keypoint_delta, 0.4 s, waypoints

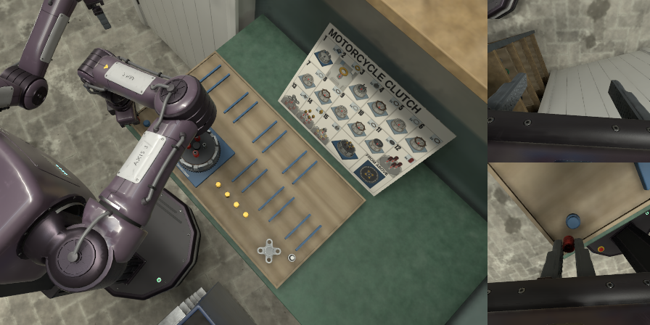R -319 1002 406, 0 100 1, 22 1 -98, 15. L -428 929 731, 0 100 0, -39 0 92, 110. Base. Camera 1056, 1 97 26, 100 -1 0

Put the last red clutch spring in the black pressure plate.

R631436444503500482496499511 L500500500 B500500500
